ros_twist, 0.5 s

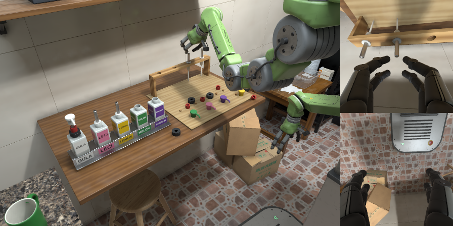R 252 -188 713, 0 0 -100, 0 100 0, 126, tips 18 -74 147, 18 74 147, -18 74 147, -18 -74 147. L 751 56 1118, 68 -3 -74, 4 100 0, 27, tips 18 21 147, 18 -22 146, -18 -21 147, -18 21 147. Base. Camera -244 773 1584, 70 -41 -58, -53 -85 -3

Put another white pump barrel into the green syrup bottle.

right_twist: {linear: {x: 0.000, y: 0.000, z: 0.000}, angular: {x: 0.00, y: 0.00, z: 0.00}}
right_gripper: {position: 0.126}
right_thumb: {thumb_x: 0.000, thumb_y: 0.000, thumb_z: 0.000}
right_index: {index_x: 0.000, index_y: 0.000, index_z: 0.000}
right_middle: {middle_x: 0.000, middle_y: 0.000, middle_z: 0.000}
right_ring: {ring_x: 0.000, ring_y: 0.000, ring_z: 0.000}
left_twist: {linear: {x: 0.023, y: -0.001, z: -0.045}, angular: {x: -0.01, y: -0.01, z: -0.02}}
left_gripper: {position: 0.027}
left_thumb: {thumb_x: 0.000, thumb_y: 0.000, thumb_z: 0.000}
left_index: {index_x: 0.000, index_y: 0.000, index_z: 0.000}
left_middle: {middle_x: 0.000, middle_y: 0.000, middle_z: 0.000}
left_ring: {ring_x: 0.000, ring_y: 0.000, ring_z: 0.000}
cmd_vel: {linear: {x: 0.000, y: 0.000}, angular: {z: 0.000}}
